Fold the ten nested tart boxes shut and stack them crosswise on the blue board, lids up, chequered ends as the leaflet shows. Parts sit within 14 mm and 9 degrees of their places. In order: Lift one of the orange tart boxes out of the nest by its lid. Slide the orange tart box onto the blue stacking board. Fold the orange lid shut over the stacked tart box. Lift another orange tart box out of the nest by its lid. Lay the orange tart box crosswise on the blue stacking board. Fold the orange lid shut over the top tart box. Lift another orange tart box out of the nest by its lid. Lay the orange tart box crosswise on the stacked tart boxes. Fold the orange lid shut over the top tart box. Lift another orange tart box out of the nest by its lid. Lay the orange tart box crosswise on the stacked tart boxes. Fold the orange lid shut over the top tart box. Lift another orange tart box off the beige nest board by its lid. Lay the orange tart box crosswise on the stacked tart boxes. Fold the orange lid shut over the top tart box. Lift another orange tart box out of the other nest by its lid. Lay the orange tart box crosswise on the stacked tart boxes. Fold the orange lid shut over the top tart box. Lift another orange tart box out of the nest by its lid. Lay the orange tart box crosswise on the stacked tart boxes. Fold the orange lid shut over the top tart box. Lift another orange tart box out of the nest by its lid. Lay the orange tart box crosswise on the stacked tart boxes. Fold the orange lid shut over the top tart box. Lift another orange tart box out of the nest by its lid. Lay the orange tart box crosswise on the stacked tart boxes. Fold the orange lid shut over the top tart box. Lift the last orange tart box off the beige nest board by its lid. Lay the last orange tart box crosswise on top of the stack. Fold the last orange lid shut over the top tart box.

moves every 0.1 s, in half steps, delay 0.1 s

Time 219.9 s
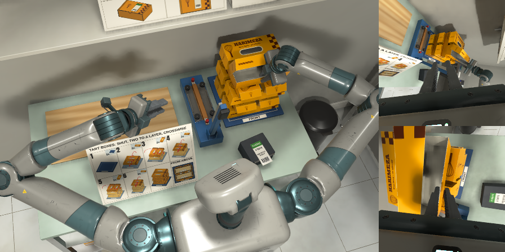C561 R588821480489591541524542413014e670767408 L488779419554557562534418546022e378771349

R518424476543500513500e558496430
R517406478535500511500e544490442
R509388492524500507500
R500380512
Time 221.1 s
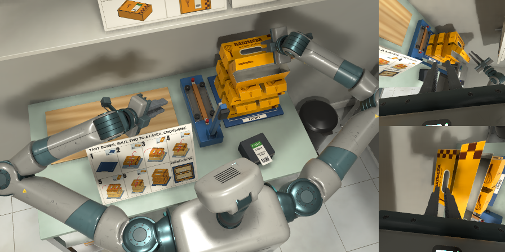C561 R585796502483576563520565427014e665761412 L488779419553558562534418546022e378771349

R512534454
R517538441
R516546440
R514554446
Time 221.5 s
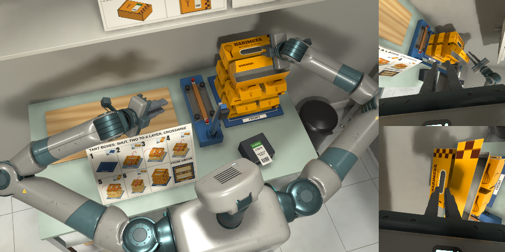C561 R587801496483575564520566427014e670765408 L488779419553557562534418546022e378771349

R511560453
R508564461
R505562471e512516486
R505556480
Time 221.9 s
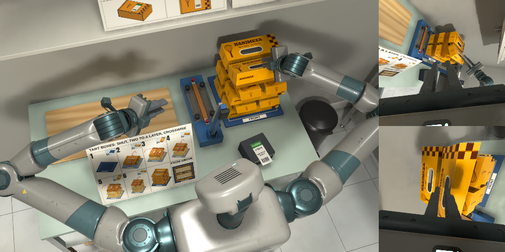C561 R588811489483575564520566427014e674769404 L488779419553558562534418546022e378771349

R502544488
R500534491
R500520496
R500508496
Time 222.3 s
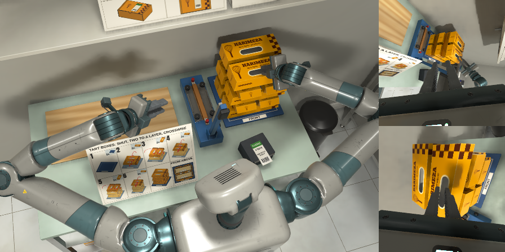C561 R589819487483575563520566427014e675770403 L488779419553558562534418546022e378771349

R502490492
R503476486
R505456480
R506442473
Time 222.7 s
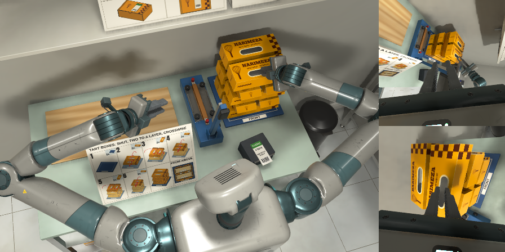C561 R589817486483575563520566427014e676770402 L488779419553558562534418546022e378771349

R506440473
R504450477
R502468485
hold
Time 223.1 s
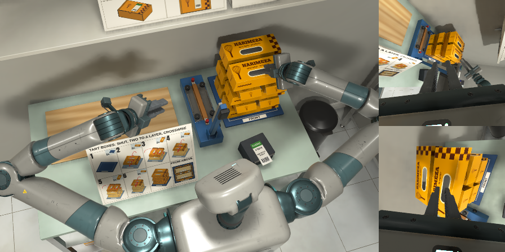C561 R590809483483575563520566427014e677768401 L488779419553557562534418546022e378771349

R500494496
hold
hold
hold
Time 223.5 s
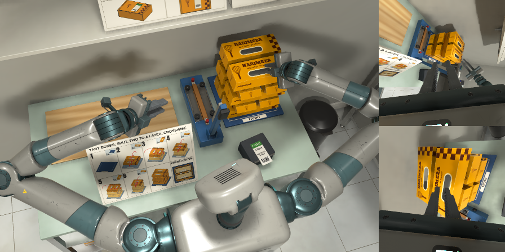C561 R590808482483575563520566427014e677767400 L488779419553558562534418546022e378771349

R504488481 L499498497502500501540
R509476464 L499498497502500501540
R515460442 L499498497500500500539
R520446424500498500540
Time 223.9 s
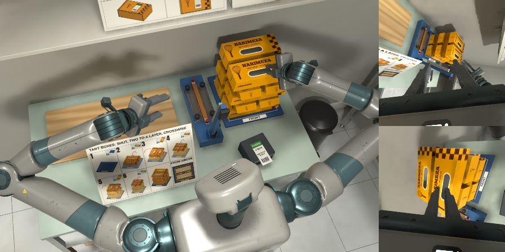C561 R592805478483575563520566427014e679767398 L488779419553557562535418546070e379771349

R523440414500498500540e527484456
R523440412500500500540e527484456
R520448424500500500517
R514458439
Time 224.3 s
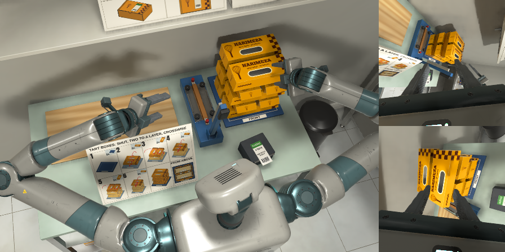C561 R595796465482575564520566428070e684765390 L488779419553558562534418546070e378771349

R508474461
hold
hold
hold
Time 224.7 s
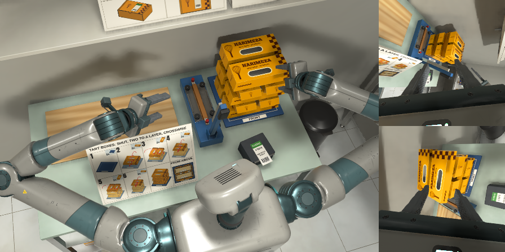C561 R596793460482575563520566428070e685764388 L488779419553558562534418546070e378771349

hold
hold
hold
hold
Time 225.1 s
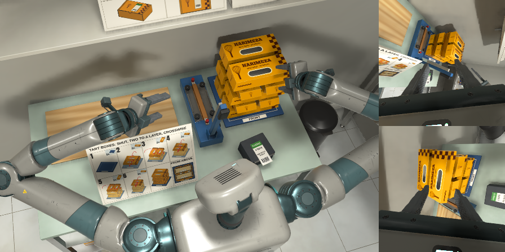C561 R596793460482575563520566427070e685764388 L488779419553558562534418546070e379771349

hold
hold
hold
hold
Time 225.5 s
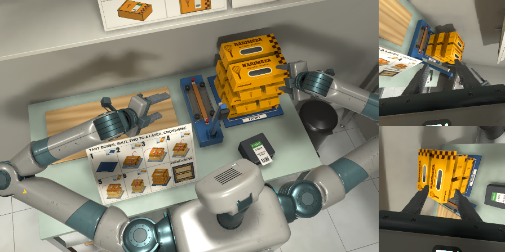C561 R596793460482575563520566427070e685764388 L488779419553558562534418546070e379771349

done
